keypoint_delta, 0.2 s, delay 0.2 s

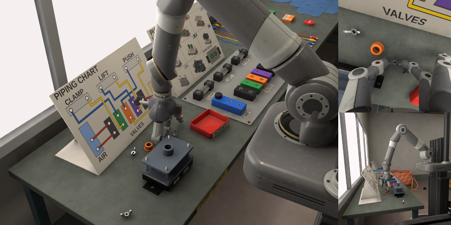R -25 866 1012, 0 100 0, 32 0 95, 33, tips 0 -30 176, 30 113 167, 0 27 178, -30 113 166. Camera 1671, 0 60 80, 100 0 0

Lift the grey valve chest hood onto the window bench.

R500494500496500490503500511t500495500i500505496m500505500r500507494
